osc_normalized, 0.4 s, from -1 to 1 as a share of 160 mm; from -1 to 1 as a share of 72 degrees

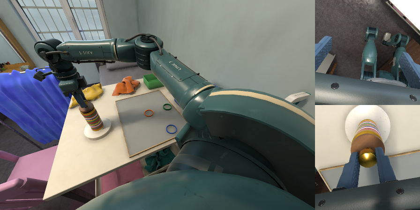R 567 -126 195, 0 0 -100, 91 -42 0, 27. L 350 225 343, 0 0 -100, 0 -100 0, 110. Base. Head -50 41. Camera 84 -64 490, 49 -58 -65, -76 -65 0

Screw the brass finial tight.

[0.003, -0.001, 0.002, 0.000, -0.001, -0.658, 0.68, 0.000, 0.000, 0.000, 0.000, 0.000, 0.000, -1.00, 0.000, 0.000, 0.000, 0.000, 0.000]
